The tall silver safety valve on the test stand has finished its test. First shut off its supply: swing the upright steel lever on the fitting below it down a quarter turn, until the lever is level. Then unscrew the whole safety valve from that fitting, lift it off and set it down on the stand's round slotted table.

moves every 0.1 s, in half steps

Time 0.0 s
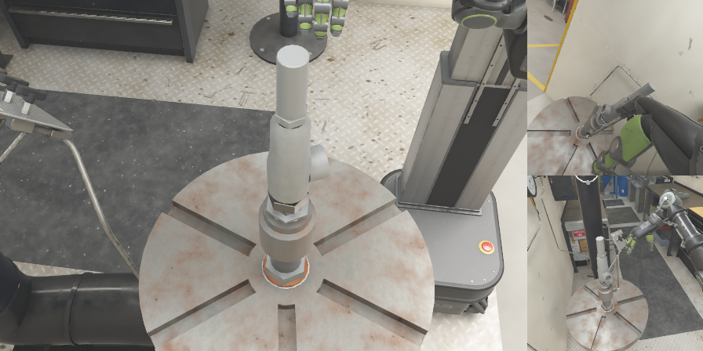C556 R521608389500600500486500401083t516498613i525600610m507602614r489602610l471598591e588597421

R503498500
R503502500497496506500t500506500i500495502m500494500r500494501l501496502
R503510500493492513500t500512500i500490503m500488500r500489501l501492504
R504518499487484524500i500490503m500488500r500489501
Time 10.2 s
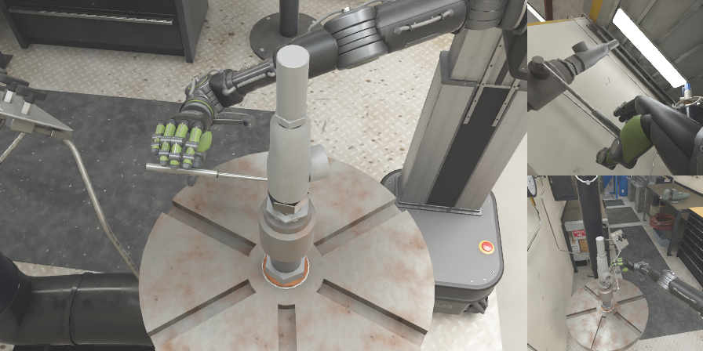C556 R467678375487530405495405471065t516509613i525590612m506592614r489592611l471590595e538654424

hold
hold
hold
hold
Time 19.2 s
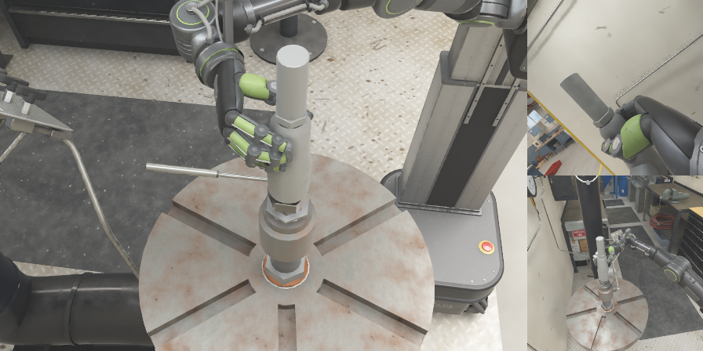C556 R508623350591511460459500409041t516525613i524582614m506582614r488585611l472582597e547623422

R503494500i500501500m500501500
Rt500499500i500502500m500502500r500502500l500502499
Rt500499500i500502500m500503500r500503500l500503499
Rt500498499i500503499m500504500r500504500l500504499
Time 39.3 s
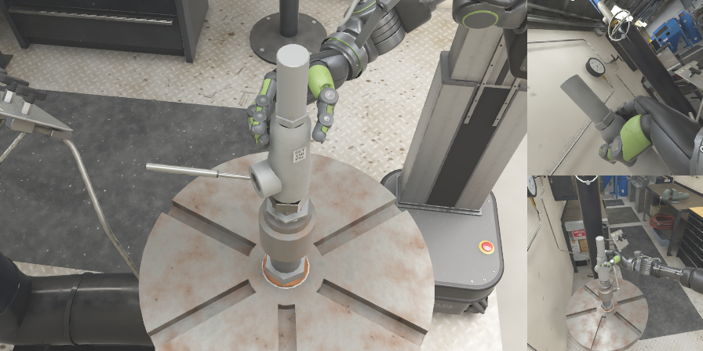C556 R507622349495511401400500505051t516518613i525588613m507583614r489584611l472581598e603596422

Rt501508499i500501500m500498500r500499500
Rt501515498i500497501m500496500r500498500l500501500
Rt501517496i500493501m500495499
Rt501514497r500497500
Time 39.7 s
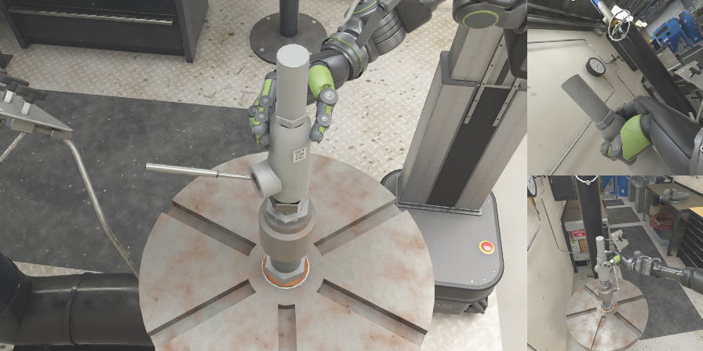C556 R508622349495511401400500505047t516522613i525588613m507582614r489584611l472583597e603596422

R500498500500492500500t501516497i500494501m500491499l500499500
R500498500500482500500t501517496e470492512
R499498501500470500500i500497500r500497500
R497498500499460501500t502517496r500496500l500503499e436494512
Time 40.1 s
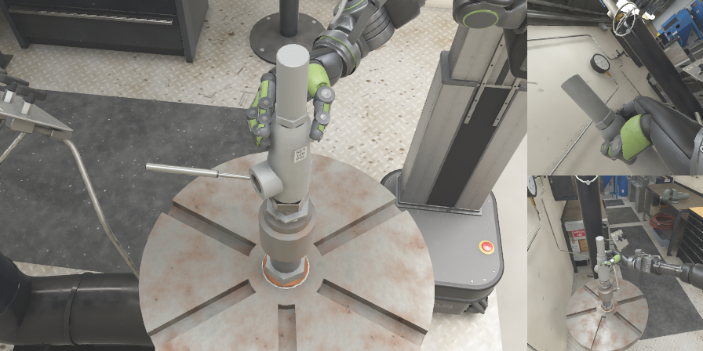C556 R508622349502511401400500498043t516522613i525583614m507581614r489583611l472582597e598595424

R496496499499448501500e425506492
R496498499500438500500i499500500l500504499e411516483
R496498499501434499500l500503499
R494500500500432500500r500496500
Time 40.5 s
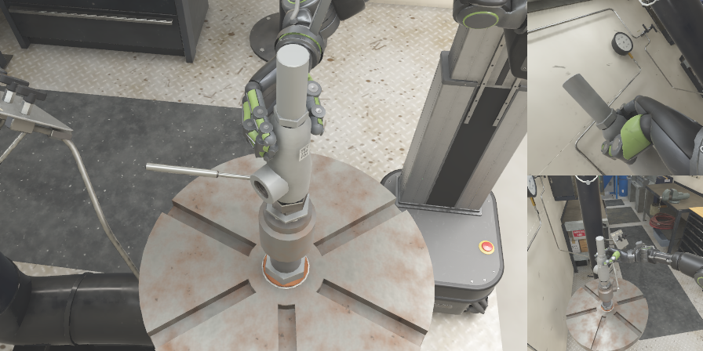C556 R508621348542511410409500458041t516523613i524583613m507579614r489582611l472587596e582597423

R493500501500430500500i500498500l500499500
R492500500500432500500l500498501
R493500499501438499500l500498501
R493500499500448500500r500497500l500498501
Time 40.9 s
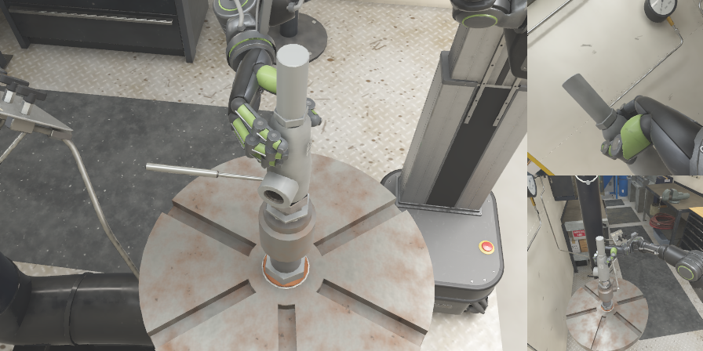C556 R509622348578511438437500422041t516523613i524582613m507579614r489581611l472583597e560608423

R493500499499458499500l500499500
R494500500499470499500
R494500500500482500500l499501500
Rt502517495l499503499
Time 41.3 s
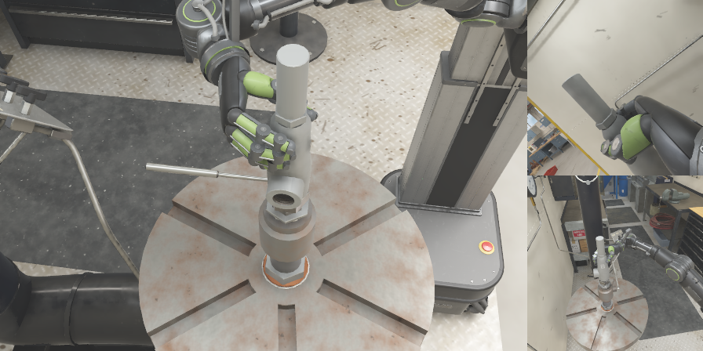C556 R509622348590511457457500410041t516523613i524581613m507579614r489581611l472582597e549621422

Ri501500500
Rl500499500
Rm499495499l500498501
R500500500500500500500l500498501
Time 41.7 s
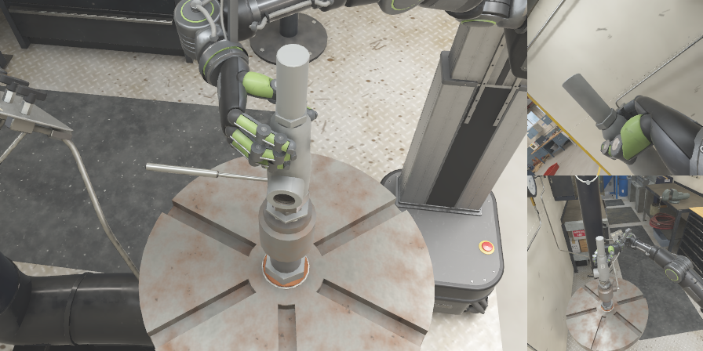C556 R509622349590511458458499409041t516523613i525582613m507579614r489581611l472582598e548621422

Ri499498501
Rl500499500
Rt502517496
R501498501500500500500m500496500
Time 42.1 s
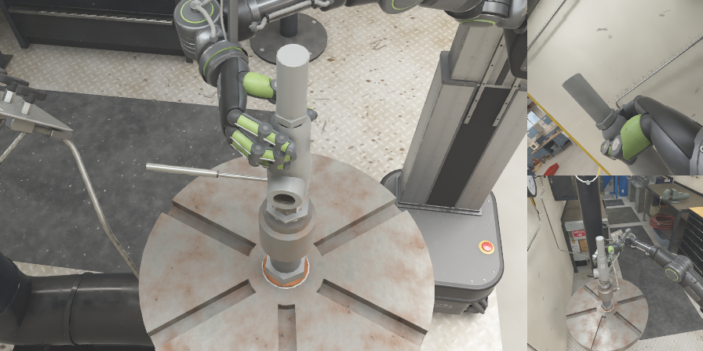C556 R509622348590511458458499409042t516522613i525582614m506578614r489581611l472580598e549621422

Rl500499500
hold
Rl499500500
R503498503500500500500
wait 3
Rt502517496
R500498503t501508499i500499500m500498500r500499500
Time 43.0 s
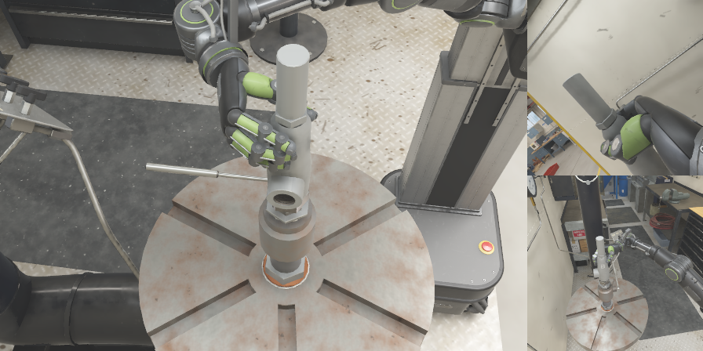C556 R509622348590511458458498409042t516522613i524582614m507578614r489581611l472580598e549621422

R497498503503502497500t500499500i500501500m500501500r500501500
R494498503l500501500
Rt500499500i500503500m500502500r500502500l500502499
Rt500499500i500503500m500503500r500503500l500503499
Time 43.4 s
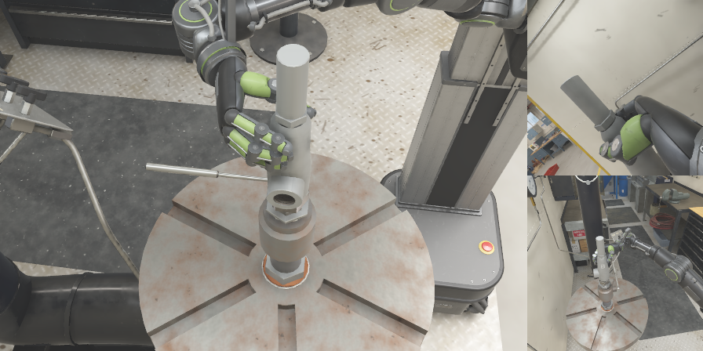C556 R508621348590511457457500410046t516519614i524583614m507579615r489582611l472580598e548621422

Rt500498500i500504500m500504500r500504500l500504499
Rt500491500i500508499m500509500r500508500l500507498
R504498501t500491499i500505499r500506500
Rt500494500i500502500r500503500l499506498
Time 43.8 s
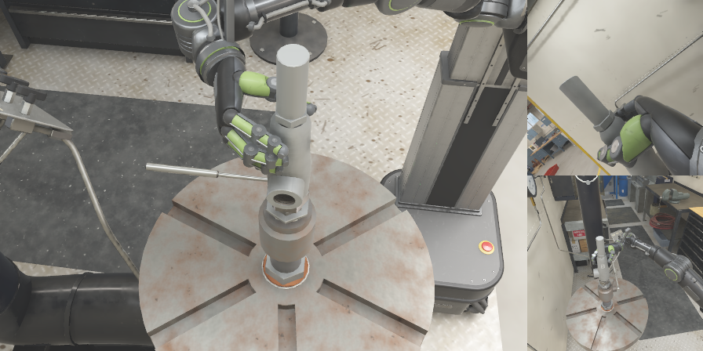C556 R507622349590510457457500410060t516511613i524588613m507588615r489589611l472586596e548621422

Rt500498500
Rt500501500
Rl500501500
R503498500500504500500
R504500501500510500500
R506500503500520500500
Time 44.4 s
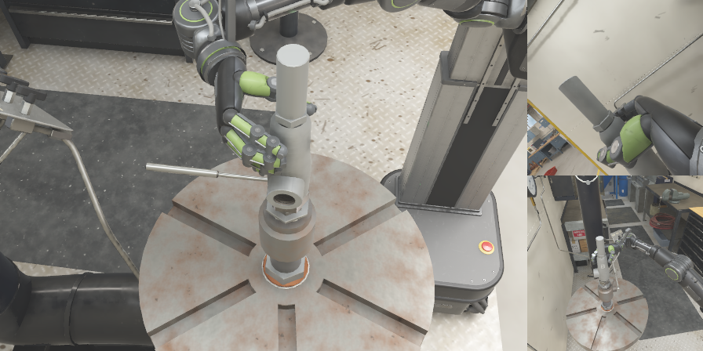C556 R507622348589510455454500411061t516512613i524588613m507589615r489589611l472588595e550619422

R507498504500528500500
R507496504500534500500
R507496504500538500500
R506498503501546501500
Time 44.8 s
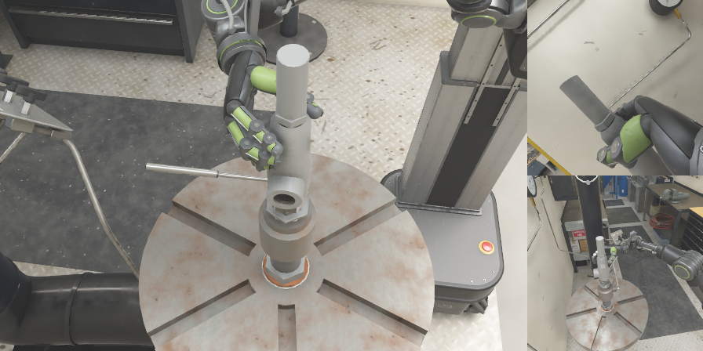C556 R508621348577510437436500423061t516512613i524588613m507589615r489589611l472588595e560607424

R507498504501552501500
R508498503501558501500
R510498504500562500500
R508500503500564500500
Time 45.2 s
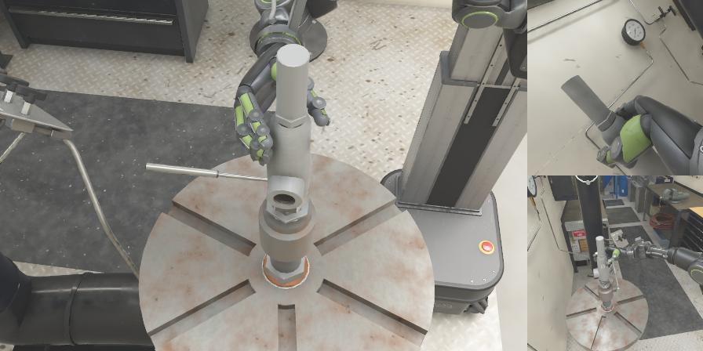C556 R508621348552510415415500448061t516512613i524588613m507589615r489589611l472588595e578597425

R508500503500564500500
R508500500501558499500
R508500500501550499500
R507502499500540500500
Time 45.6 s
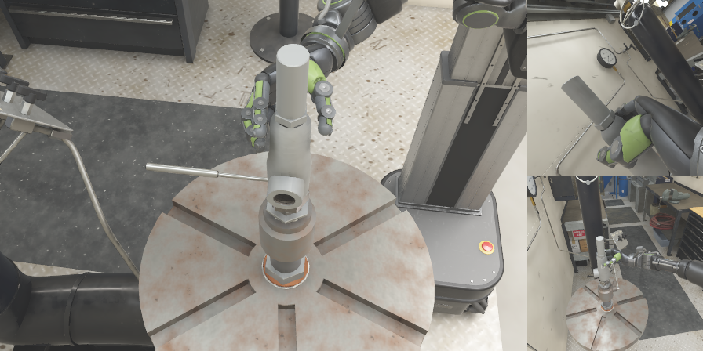C556 R508621349510511401400500490061t516512613i524588613m507589615r489589611l472588595e598596423

R504502499500530500500
R503500497500518500500
R503498497500508500500
hold
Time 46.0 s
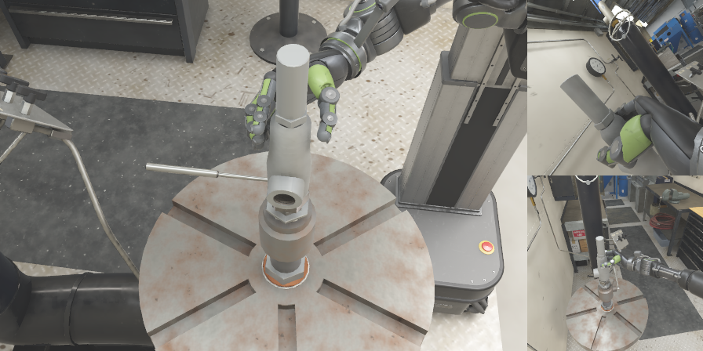C556 R507622349495511401400500505061t516512613i524588613m507589615r489589611l472588595e605598419

hold
Rt500503500i500498500m500497500r500497500l500499501
Rt500505500i500496501m500495500r500496500l500497501
Ri500497501r500496500
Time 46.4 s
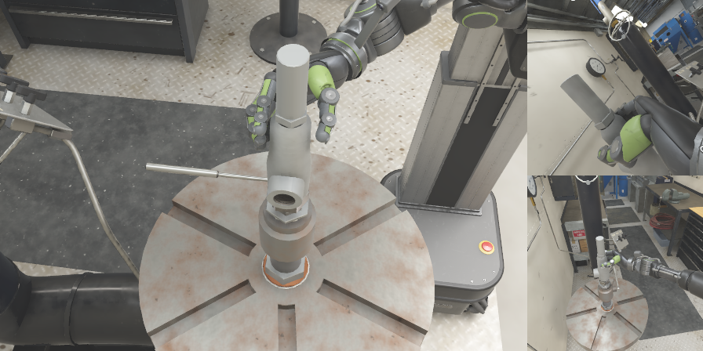C556 R507622349495511401400500505057t516514613i524586613m507587615r489587611l472587596e605598419

Rt500504500i500499500m500495500r500496500l500495502
Rt500504500i500497500m500495500r500495500l500495501
Rt500504500i501499500m500495500l500495501
Rt500504500m500495500r500495500l500497501
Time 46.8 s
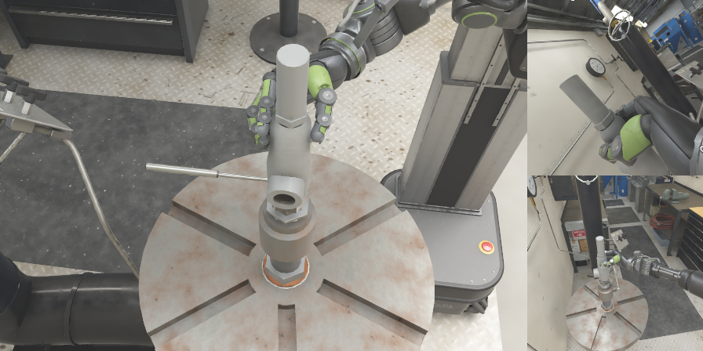C556 R507622349495511401400500505047t516518613i525582614m507580615r489582611l472580598e605598419

Rt500501500m500495500r500501500l500504499
R507498501i500498500m500499500r500501500l500504499
Rt500507499i500495500m500498499r500499500l499500500
Rt501514497i499492500m500496499r500499500l500499500
Rt501518496i499491500m500495499r500498500
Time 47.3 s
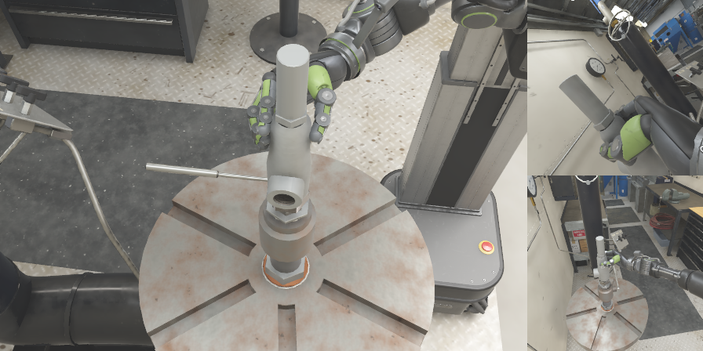C556 R507622349495511401400500505043t516520613i525580614m507579614r489582611l472580598e605598419

R507498501500498500500r500498500l500498500
R506498500500490500500
R504498501500478500500e463488514
R503496500500464500500r500498500l499498501
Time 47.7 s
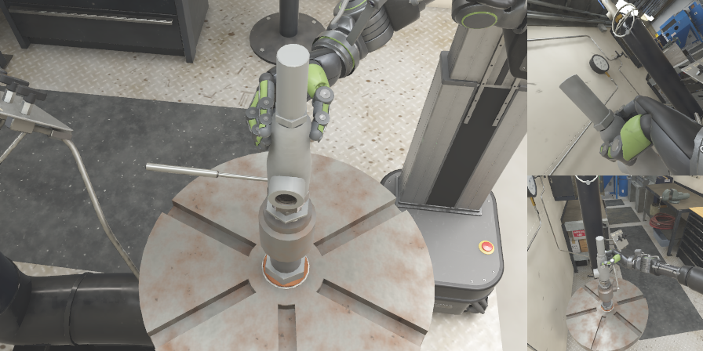C556 R507622349504511401400500496043t516520613i525579614m507579614r489581611l472579598e601597421

R501496499500452500500
R501496499499442501500e405498512
R501496499499436501500t502517496i500493500l500499500e400516495
R500498497500432500500
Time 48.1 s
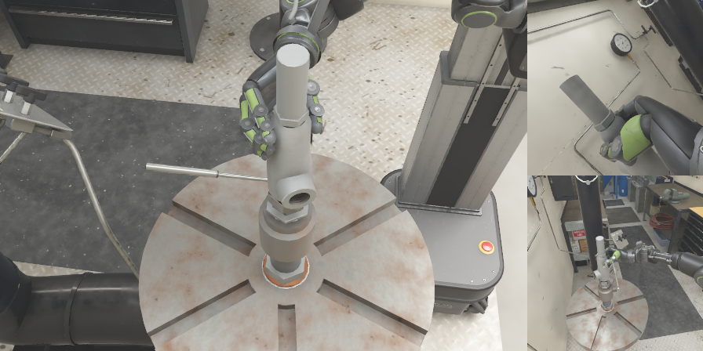C556 R507622348536510407407499464042t516520613i524579614m507578614r489581611l472579598e585596423

R500498497500432500500r500498500l501501500
R500498497500432500500l500502500
R500498497500434500500
R500498497500440500500
